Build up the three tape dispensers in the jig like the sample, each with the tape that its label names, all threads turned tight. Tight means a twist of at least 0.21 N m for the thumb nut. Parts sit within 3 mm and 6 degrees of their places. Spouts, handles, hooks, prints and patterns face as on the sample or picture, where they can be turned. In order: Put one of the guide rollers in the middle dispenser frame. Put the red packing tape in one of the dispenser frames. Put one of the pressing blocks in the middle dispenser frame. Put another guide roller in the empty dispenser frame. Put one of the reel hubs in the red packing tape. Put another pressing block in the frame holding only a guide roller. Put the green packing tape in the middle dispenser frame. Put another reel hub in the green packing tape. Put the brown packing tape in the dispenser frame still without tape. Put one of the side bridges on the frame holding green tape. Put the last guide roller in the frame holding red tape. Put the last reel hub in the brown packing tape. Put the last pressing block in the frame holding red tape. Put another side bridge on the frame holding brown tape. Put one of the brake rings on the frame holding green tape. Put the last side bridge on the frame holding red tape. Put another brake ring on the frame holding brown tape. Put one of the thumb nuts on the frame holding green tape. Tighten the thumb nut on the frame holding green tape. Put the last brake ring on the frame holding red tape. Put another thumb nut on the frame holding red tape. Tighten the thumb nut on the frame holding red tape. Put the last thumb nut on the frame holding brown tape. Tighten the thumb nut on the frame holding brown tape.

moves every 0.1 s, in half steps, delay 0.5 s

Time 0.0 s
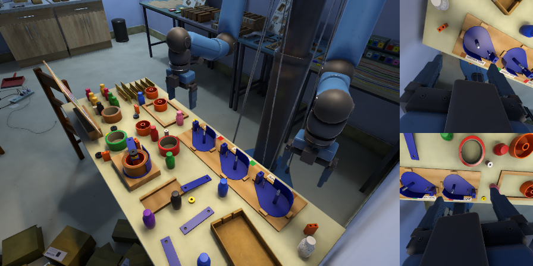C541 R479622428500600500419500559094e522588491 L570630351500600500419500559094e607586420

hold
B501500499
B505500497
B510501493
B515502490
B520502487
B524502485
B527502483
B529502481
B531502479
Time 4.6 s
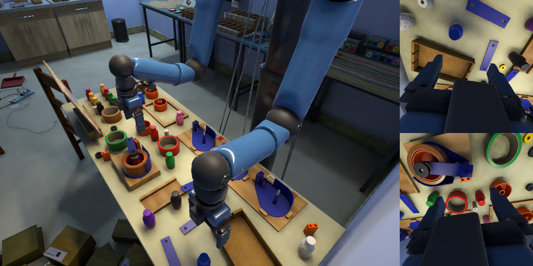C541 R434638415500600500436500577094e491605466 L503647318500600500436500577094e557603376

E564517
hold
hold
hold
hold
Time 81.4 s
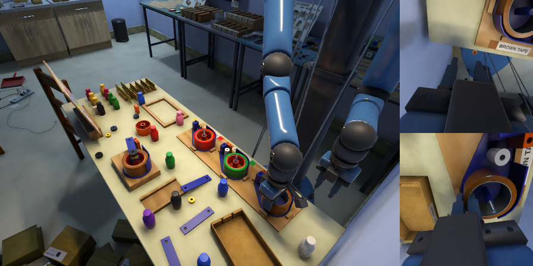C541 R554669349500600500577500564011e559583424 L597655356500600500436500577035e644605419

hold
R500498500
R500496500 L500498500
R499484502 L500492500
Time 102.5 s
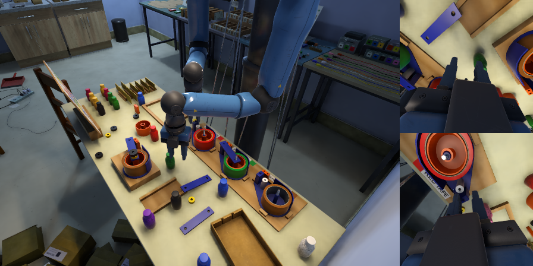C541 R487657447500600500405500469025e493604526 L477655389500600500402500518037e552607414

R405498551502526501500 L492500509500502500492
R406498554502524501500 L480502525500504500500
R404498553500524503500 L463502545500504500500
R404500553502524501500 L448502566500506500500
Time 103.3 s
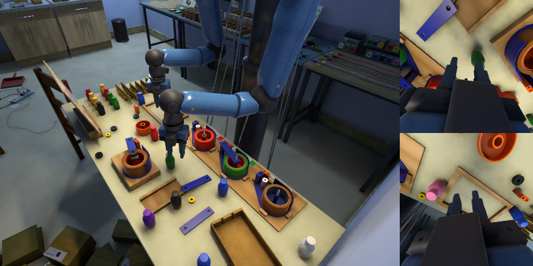C541 R447653470501600499401501511025e513604516 L474655393500600500402500520037e551607414

R406500554502524501500 L436498580502506501500
R406500554502526501500 L438498581
R405502551502528501500 L438500581502504501500
R405502551502528501500 L436500580502506501500
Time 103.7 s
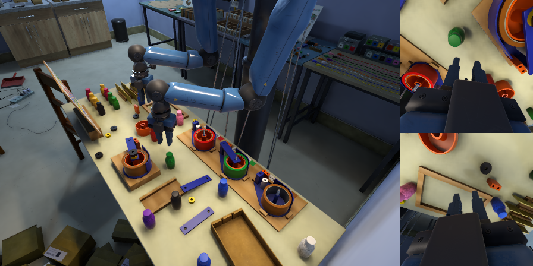C541 R426653482501600499404501529025e504607504 L460655410501600499403501524029e541605415

R408502551502528501500 L436502580500506500500
R411502551502530501500 L439508577500506500500
R430502541502530501500 L449514564502506501500
R460502524500524500500 L467520543502506501500
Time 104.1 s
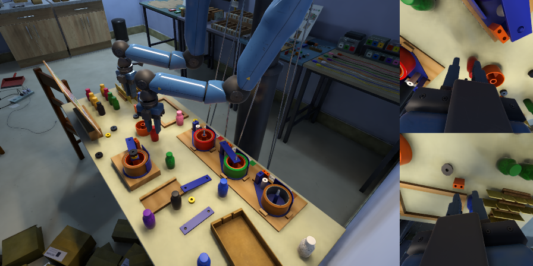C541 R406654493501600499412501548025e487607500 L446655428500600500404500528029e527601420

R481502510500514500500 L484518523502504501500
L496508507
R501498498500502503500
hold
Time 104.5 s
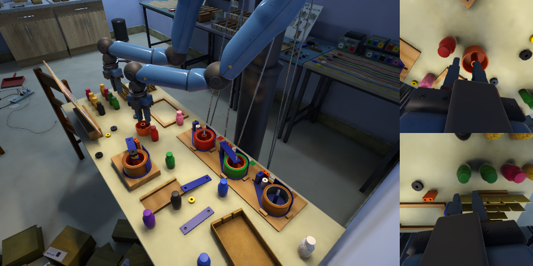C541 R386654505501600500425500567025e467604501 L433657446501600499405501532029e512593427

hold
L501512498
L501526498
L501538498
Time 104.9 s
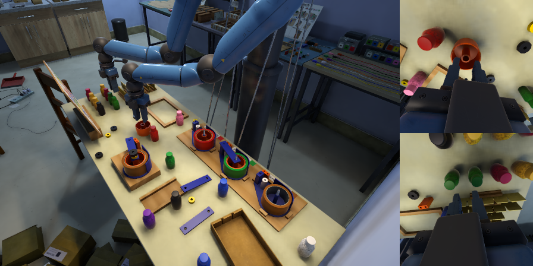C541 R382655507501600500432501573025e461602502 L429660450500600500406500535029e505588431

L500546500
L500540500
L500528500
L500514500
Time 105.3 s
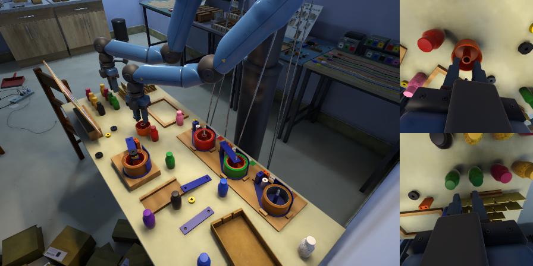C541 R382655507500600500432500573025e462602502 L430662450500600500406500535029e506588431

hold
L500500500
L501500498500500500471
hold
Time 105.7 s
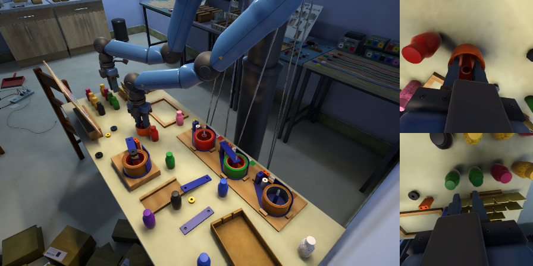C541 R382655507500600500432500573025e462602502 L430671450500600500406500535029e503586431

hold
hold
hold
hold
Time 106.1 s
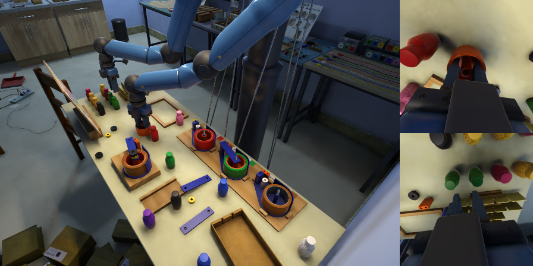C541 R382655507500600500432500573025e462602502 L429672450500600500406500535029e502585432

hold
hold
L502478501
L502452501
L500428500
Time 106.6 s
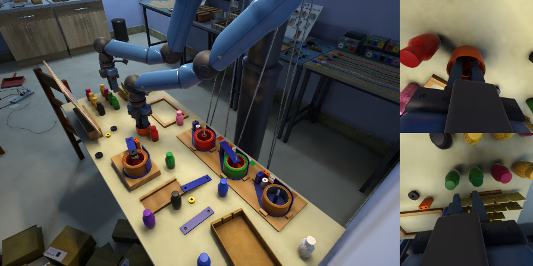C541 R382655507500600500432500573025e462602502 L429672450500600500406500535020e502585431

L500416500
L501430498
L500454500
L500474500
L500486500
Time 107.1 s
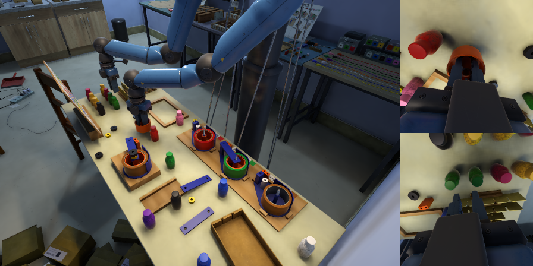C541 R382655507500600500432500573025e462602502 L430665450500600500406500535020e505587431

L500494500
hold
hold
hold
